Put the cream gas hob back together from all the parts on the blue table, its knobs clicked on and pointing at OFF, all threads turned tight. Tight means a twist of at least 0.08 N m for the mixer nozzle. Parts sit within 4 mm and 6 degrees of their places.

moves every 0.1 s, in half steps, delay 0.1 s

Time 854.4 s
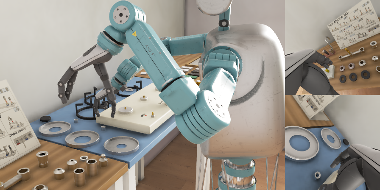C519 R457641592501600501402501521030t515516624i515578625m507544574e522582646 L465572455500600500600500499096t515512623i521394624m504394625e530574423

R496510499
hold
hold
hold
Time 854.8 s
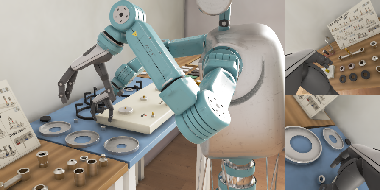C519 R455644590500600500402500522030t515516624i515578625m507544574e521584644 L465572455500600500600500499096t515512623i521394624m504394625e531574423

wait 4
R500520503t500506500i500495500
R500538503
R500540500t500506500i500495500
R501530498t500502500i500498500
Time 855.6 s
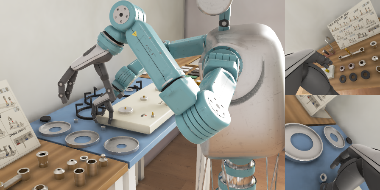C519 R455648591501600500402501522024t515520625i515574625m507544574e522586644 L465572455500600500600500499096t515512623i521394624m504394625e531574423

R500522500t501505499i501494499m500500498
R500516500t500501500i500499500m500500501
Rt500504499i500496499m500500499
Rt500499500i500501500m500500501
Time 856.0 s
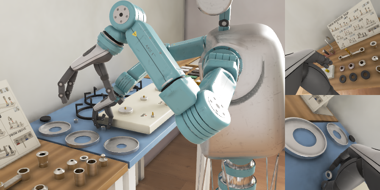C519 R455653591500600500402500522018t515524624i516570625m507544573e522589643 L465572455500600500600500499096t515512623i521394624m504394625e531574423

Ri500501500
hold
hold
R498500499t500504500i500497500
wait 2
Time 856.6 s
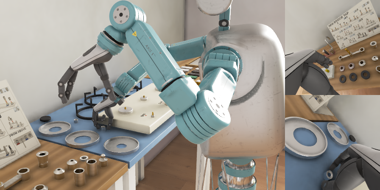C519 R455653590500600500402500522016t515525624i516569625m507544574e522589643 L465572455500600500600500499096t515512623i521394624m504394625e531574423

Rt500503500i500497500
Rt500503500
Ri500497500
Rt500503500i500497500
Rt499503500i499497500
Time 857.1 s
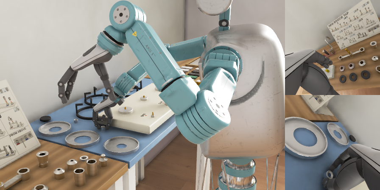C519 R455653590500600500402500522010t516530624i516565625m507544574e522589643 L465572455500600500600500499096t515512623i521394624m504394625e531574423

Ri500497500
Rt500503500i500496500
Rt500501500i500499500
R500498500t501505499i501495499m500500498
